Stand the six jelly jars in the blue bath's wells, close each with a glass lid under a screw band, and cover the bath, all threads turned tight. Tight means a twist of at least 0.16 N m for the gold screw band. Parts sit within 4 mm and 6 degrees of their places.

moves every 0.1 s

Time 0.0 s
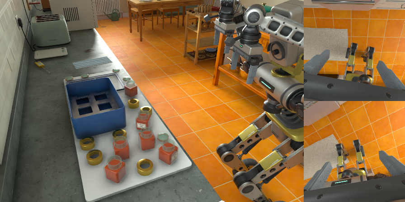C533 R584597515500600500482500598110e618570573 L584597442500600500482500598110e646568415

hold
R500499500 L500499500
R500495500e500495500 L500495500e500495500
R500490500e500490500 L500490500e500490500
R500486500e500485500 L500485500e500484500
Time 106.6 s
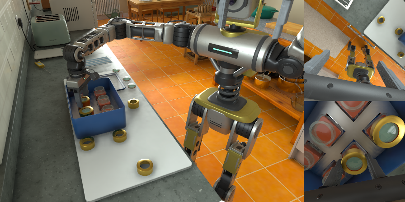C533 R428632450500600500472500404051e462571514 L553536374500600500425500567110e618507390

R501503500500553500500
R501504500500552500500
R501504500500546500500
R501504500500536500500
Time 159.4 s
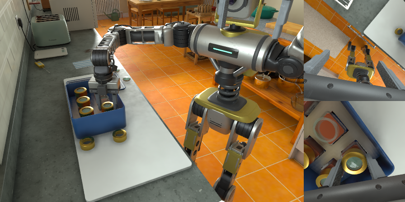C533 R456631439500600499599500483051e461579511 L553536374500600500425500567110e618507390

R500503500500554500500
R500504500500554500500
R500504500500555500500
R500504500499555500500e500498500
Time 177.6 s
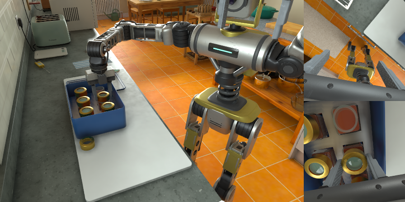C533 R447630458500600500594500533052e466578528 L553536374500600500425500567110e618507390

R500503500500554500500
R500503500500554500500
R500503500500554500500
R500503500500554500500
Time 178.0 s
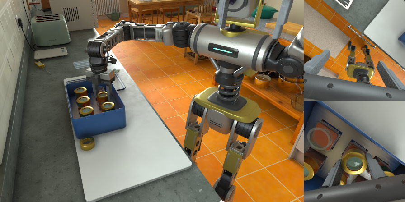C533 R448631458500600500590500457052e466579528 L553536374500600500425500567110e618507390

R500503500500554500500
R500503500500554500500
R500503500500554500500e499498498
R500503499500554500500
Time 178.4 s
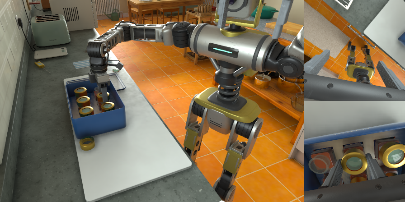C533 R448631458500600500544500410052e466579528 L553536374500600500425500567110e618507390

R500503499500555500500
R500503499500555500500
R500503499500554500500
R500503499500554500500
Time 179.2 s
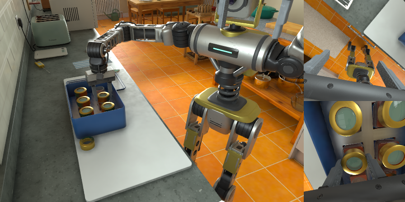C533 R448631458500600500407500465052e466579528 L553536374500600500425500567110e618507390

R500503500500532500500
R500502500500513500500
hold
hold
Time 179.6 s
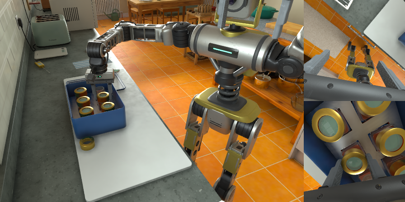C533 R448631458500600500400500492052e466579528 L553536374500600500425500567110e618507390

R500500500
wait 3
R500500500500500500511
hold
R500500500500499500500
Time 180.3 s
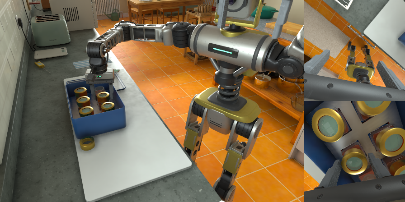C533 R448631458500600500400500492063e466579528 L553536374500600500425500567110e618507390

R500501500500483500500
R500502500500462500500
R500502500500449500500
R500501500500446500500
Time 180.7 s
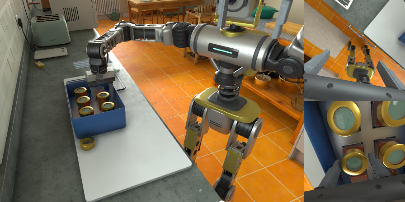C533 R447631458500600500414500449063e466579528 L553536374500600500425500567110e618507390

R500500500500446500500
R500499500500446500500
R500500500500446500500
R500500500500447500500
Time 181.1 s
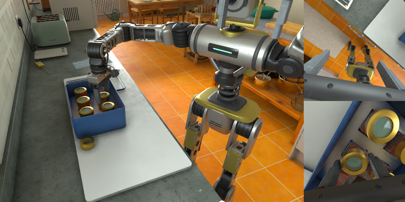C533 R447631458500600500475500403063e466579528 L553536374500600500425500567110e618507390

R500500500500447500500
R500499500500446500500
R500500500500446500500e500497501
R500500500500446500500
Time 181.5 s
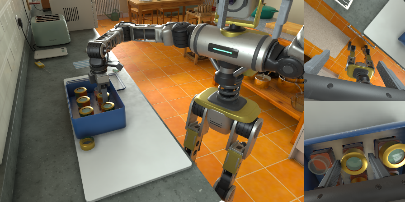C533 R448631458500600500551500414063e466579528 L553536374500600500425500567110e618507390

R500500500500446500500
R500500500500446500500
R500500500500446500500
R500499500500447500500
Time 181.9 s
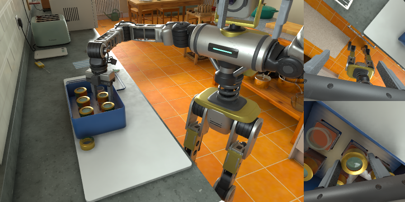C533 R447631458500600500597500475063e466579528 L553536374500600500425500567110e618507390

R500500500500447500500
R500500500500446500500
R500500500500446500500
R500499501500446500500e500497501
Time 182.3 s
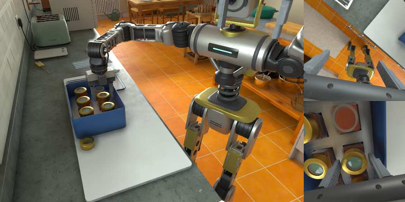C533 R447631458500600500591501542063e466579528 L553536374500600500425500567110e618507390

R500500501500446500500
R500500500500446500500
R500500500500447500500
R499500500500448500500
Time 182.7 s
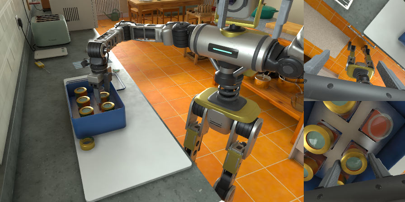C533 R448631458500600499525501597063e466579528 L553536374500600500425500567110e618507390

R500500500501464500500
R500500500501484500500
hold
hold
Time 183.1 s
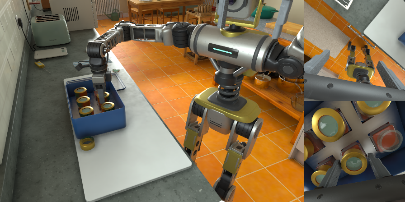C533 R447631458500600500492500600063e466579528 L553536374500600500425500567110e618507390

R500500500500501500484
hold
hold
hold
R500500500499501500500
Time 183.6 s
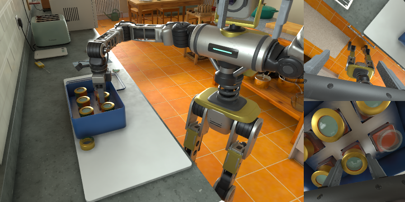C533 R447631458500600500493500600053e466579528 L553536374500600500425500567110e618507390

R500500500499518500493
R500500500500539500504
R500501500500551500500
R500501500500554500500e500497501
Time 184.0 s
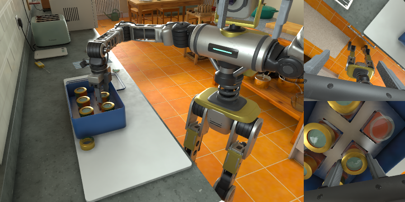C533 R447631458500600500538500592053e466579528 L553536374500600500425500567110e618507390

R500501500499554500500
R500501500499554501500
R500501499500554501500
R500501499500554501500
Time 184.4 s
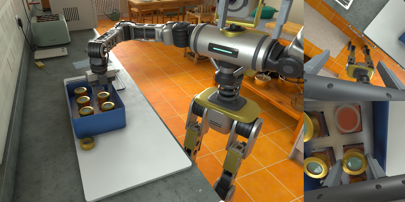C533 R448631458500600500588500547053e466579528 L553536374500600500425500567110e618507390

R500502499499555501500
R500502500499555501500
R500502500500554500500
R500502500500554500500
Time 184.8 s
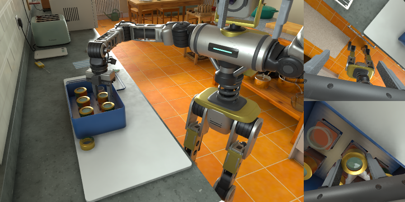C533 R448631458500600500592500461053e466579528 L553536374500600500425500567110e618507390

R500502499500554501500
R500503499500554501500e499499498
R499503500500554501500
R499503500500555500500
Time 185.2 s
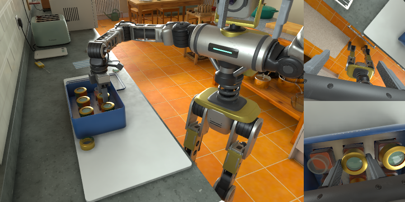C533 R448631458500600500537500407053e466579528 L553536374500600500425500567110e618507390

R499503500501555500500
R500503500501554500500
R499503500501554500500
R499504500501554500500
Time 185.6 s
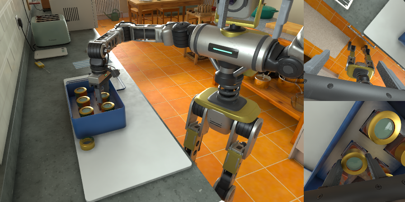C533 R448632458500600500460500408053e466580528 L553536374500600500425500567110e618507390

R499504500500545500500e499498498
R499504500500533500500
R499504500501523500500
R499504500501518500500
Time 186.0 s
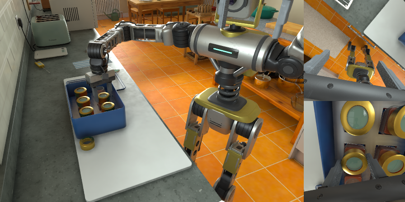C533 R448632458500600501421500439054e466579527 L553536374500600500425500567110e618507390

R500503499500512500500
hold
hold
hold
hold
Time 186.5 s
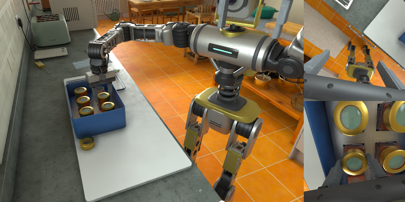C533 R448632458499600501415500447053e466579527 L553536374500600500425500567110e618507390

R499502500500524499500
R499502500500544500500
R499501500500535500500
R500501499499514500504
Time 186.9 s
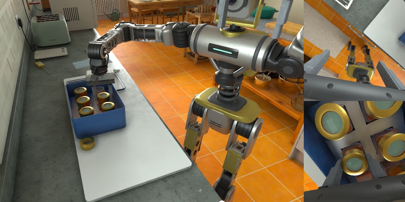C533 R448632458500600501402500482053e466580527 L553536374500600500425500567110e618507390

R499501500500505500504
R499501500500503500500
hold
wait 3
R499501500500503500511
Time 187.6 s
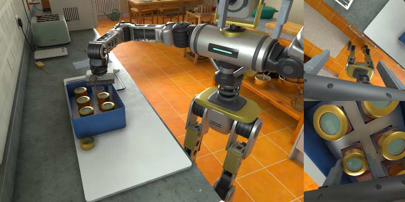C533 R448632458500600501401500485052e466580527 L553536374500600500425500567110e618507390

hold
hold
hold
R501493501500500500500
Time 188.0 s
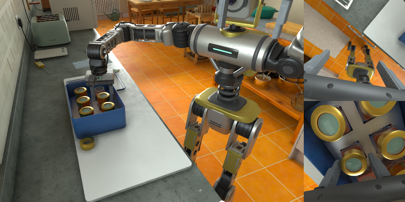C533 R447632458500600501401500487063e466580527 L553536374500600500425500567110e618507390

R501482502
R500471510500498500500
R500464524500494500500
R499468538500491500500
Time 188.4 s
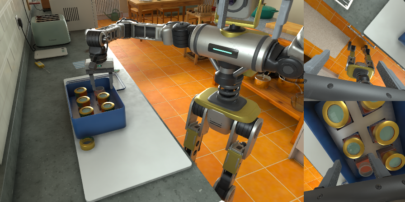C533 R447620465500600500402500481063e468577531 L553536374500600500425500567110e618507390

R499480549500490500500
R499493554500489499500
R500502556500489499500
R500509556500489500500
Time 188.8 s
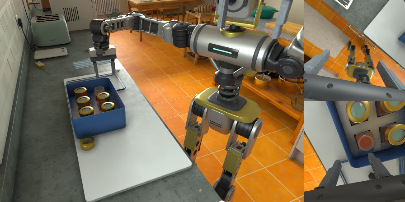C533 R447617488500600500406500466063e480572548 L553536374500600500425500567110e618507390

R499512555500488500500
R499514554500488500500e537494529
R499515554500489500500e536495524
R499516554500489500500e533494519
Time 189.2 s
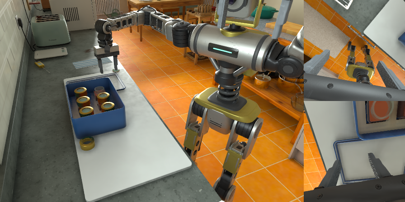C533 R446624511500600500413500451063e496568561 L553536374500600500425500567110e618507390

R499516555501488500500e532492516
R499515555501488500500e529495513
R499515555501489500500e525497510
R499515554500489500500e522498508
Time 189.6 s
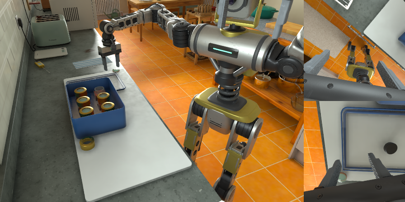C533 R446630534500600500422501437063e508566567 L553536374500600500425500567110e618507390

R499515554500488500500e518500506
R499515553500488500500e515503505
R499514551500488501500e512504504
R499512544500490501500e507502502
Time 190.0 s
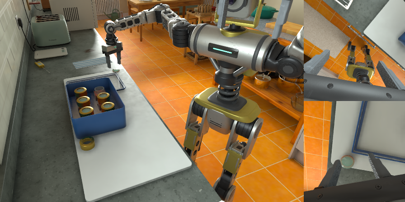C533 R446636557500600500434500425063e515567569 L553536374500600500425500567110e618507390

R500510534501491500500e503502501
R500506521501494500500e502504501
Re500501500
hold
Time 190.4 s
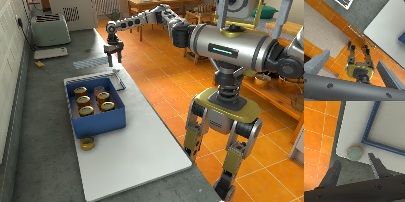C533 R446639564500600500439500421063e516568570 L553536374500600500425500567110e618507390

R500500499
hold
R500506500500500500491
R500515500
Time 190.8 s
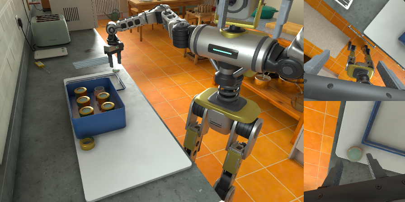C533 R446640564500600500439500421054e516568569 L553536374500600500425500567110e617508391

R499520500
R499518500
R500513500
R500508500
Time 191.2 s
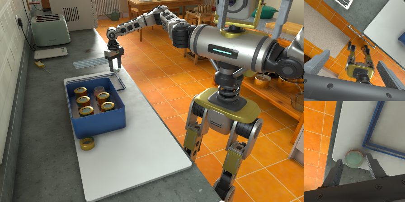C533 R445647564500600500439500421054e514569569 L553536374500600500425500567110e617508391

R500505500
hold
hold
hold
R500499500500500500460
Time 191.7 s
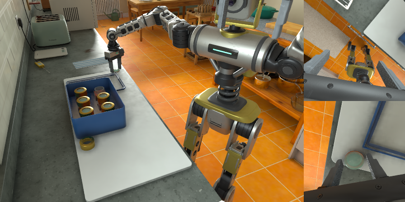C533 R445648564500600500439500421054e513569569 L553536374500600500425500567110e617508391

R500500500500500500460
R500500500500500500460
R500500500500500500490
R500495499500500500490
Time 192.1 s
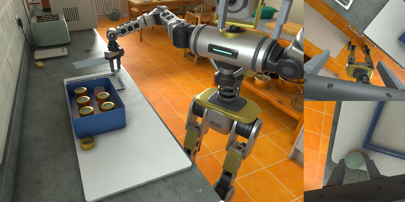C533 R445648564500600500439500421042e514569569 L553536374500600500425500567110e617508391

R500486497500500500490e503498501
R500475491500496500500e504496501
R499467481500491500500e504495501
R498466471500486500500
